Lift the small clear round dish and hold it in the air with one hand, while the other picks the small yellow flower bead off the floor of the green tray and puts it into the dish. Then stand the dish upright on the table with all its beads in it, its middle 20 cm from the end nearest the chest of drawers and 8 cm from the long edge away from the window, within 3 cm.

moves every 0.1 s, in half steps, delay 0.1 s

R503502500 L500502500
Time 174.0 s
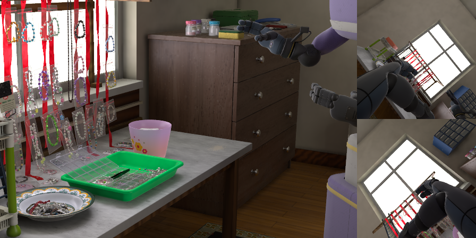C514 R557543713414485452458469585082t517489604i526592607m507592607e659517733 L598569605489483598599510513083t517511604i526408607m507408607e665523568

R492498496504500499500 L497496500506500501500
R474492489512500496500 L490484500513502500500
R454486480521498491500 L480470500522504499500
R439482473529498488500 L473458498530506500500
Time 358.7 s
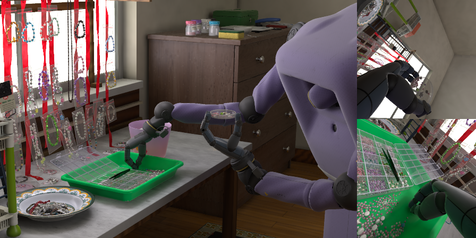C514 R468654721500600501400500493000t517537605i526542606m507542606e565609732 L532590623500400500600500494060t517498606i526422607m507422607e605621572

hold
hold
hold
hold
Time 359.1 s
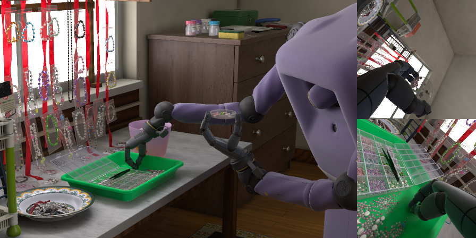C514 R468654721500600501400500493000t517537605i526542606m507542606e565609732 L532590623500400500600500494060t517498606i526422607m507422607e605621572

hold
hold
hold
hold
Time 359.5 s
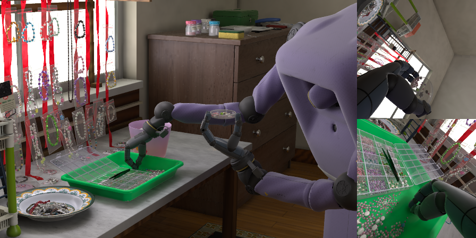C514 R468654721500600501400500493000t517537605i526542606m507542606e565609732 L532590623500400500600500494060t517498606i526422607m507422607e605621572

hold
hold
hold
hold
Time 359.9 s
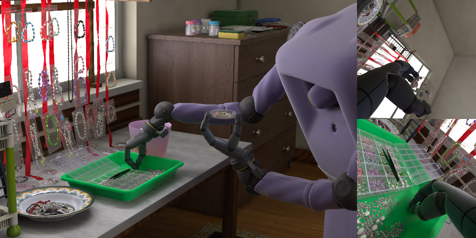C514 R468654721500600501400500493000t517537605i526542606m507542606e565609732 L532590623500400500600500494060t517498606i526422607m507422607e605621572

hold
hold
hold
hold
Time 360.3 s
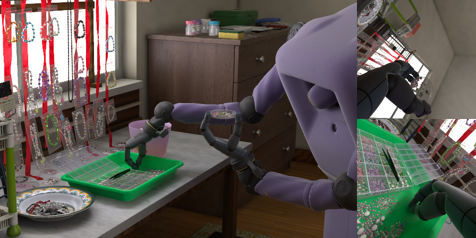C514 R468654721500600501400500493000t517537605i526542606m507542606e565609732 L532590623500400500600500494060t517498606i526422607m507422607e605621572

hold
hold
hold
hold
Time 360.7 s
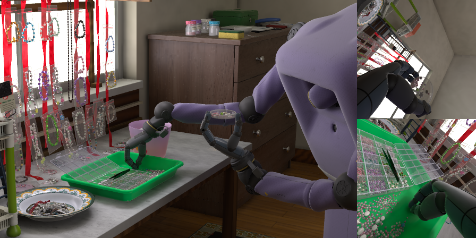C514 R468654721500600501400500493000t517537605i526542606m507542606e565609732 L532590623500400500600500494060t517498606i526422607m507422607e605621572

hold
hold
hold
hold
